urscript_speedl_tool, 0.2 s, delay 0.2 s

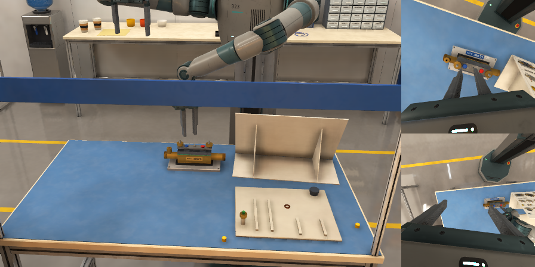R -285 371 1673, 0 100 0, 95 0 -32, 128. L -48 737 1468, 0 100 0, 93 0 36, 34. Base. Camera 889, 0 45 89, 100 0 0

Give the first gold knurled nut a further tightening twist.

speedl(in_tool([0.000, 0.000, 0.000, 0.00, 0.00, 0.00]), a=5) # right
rq_move(0) # right
speedl(in_tool([-0.039, 0.026, 0.008, 0.00, 0.00, -1.76]), a=5) # left
rq_move(187) # left
set_base([0.000, 0.000, 0.00])
